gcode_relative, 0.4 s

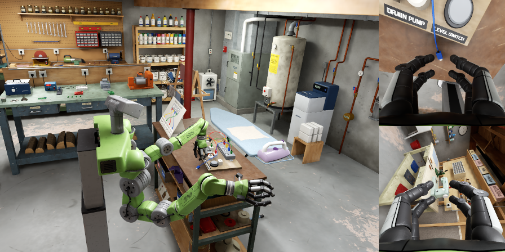R 579 -537 392, 90 -41 -11, 0 -24 97, 30, tips 18 -23 147, 18 23 147, -18 23 147, -18 -23 147. L 626 316 99, 0 -1 -100, 19 -98 1, 30, tips 19 23 147, 18 -23 147, -18 -23 146, -18 23 146. Base. Camera -67 -1307 1091, 32 86 -39, 94 -33 4

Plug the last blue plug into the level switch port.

T2 G91 G1 X-0.2 Y0.7 Z-7.1 A0.7 B-1.3 C1.5 S26.8
T2 M100 (thumb) 0.0 -2.1 -0.2
T2 M100 (index) 0.0 3.6 -0.5
T2 M100 (middle) 0.0 3.3 -0.6
T2 M100 (ring) 0.0 -3.3 -0.6
